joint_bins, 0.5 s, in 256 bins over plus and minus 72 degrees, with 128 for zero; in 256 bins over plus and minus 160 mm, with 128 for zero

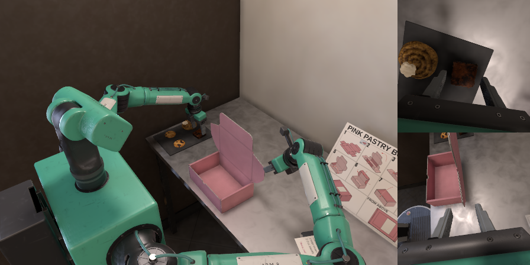R joints 82 32 -81 89 107 -62 -39, 646 -18 239, 0 64 -77, 100 0 0, 45. L joints 80 55 -100 61 92 -66 13, 692 551 49, 10 2 -99, 11 -99 -1, 68. Torso joints 658. Base. Camera -17 -638 1083, 41 68 -61, 83 -55 -7

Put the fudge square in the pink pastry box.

128 128 128 128 128 128 128 104 123 126 129 125 128 132 127 157 128 128 128 128
